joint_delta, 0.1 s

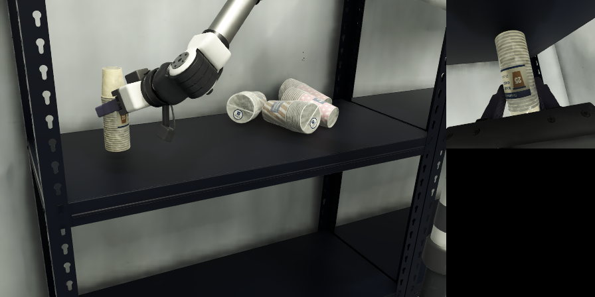R joints -25 107 -128 103 -149 72 -54, 623 539 714, 79 44 -43, -49 87 0, 50. Torso joints 465. Camera -269 739 985, 83 -42 -37, -44 -90 2

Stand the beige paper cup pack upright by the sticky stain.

R496490494498491505507497
